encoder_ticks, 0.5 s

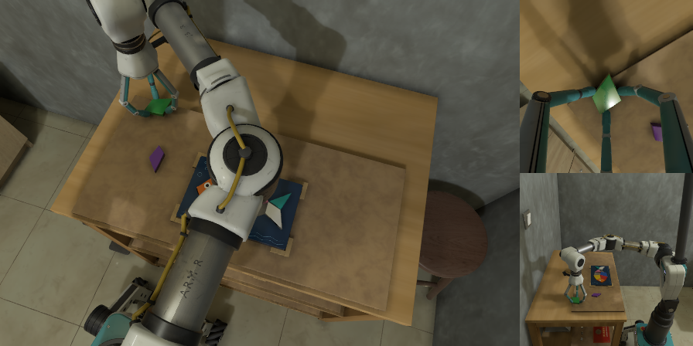R joints 106 3 -87 61 -88 95 21, 626 128 29, 0 0 -100, -79 -61 0, 43, tips 0 -27 200, 23 14 199, -25 14 199. Torso joints 198. Base. Camera 292 -288 734, 37 15 -92, 44 -90 3
3252,2084,1054,2746,1050,3123,2285,43,0,-27,200,23,14,199,-25,14,199,198,0,0,2048

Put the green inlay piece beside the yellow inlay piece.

3278,2249,1087,2941,1075,3168,2031,28,0,-23,199,19,11,199,-21,12,198,198,0,0,2048
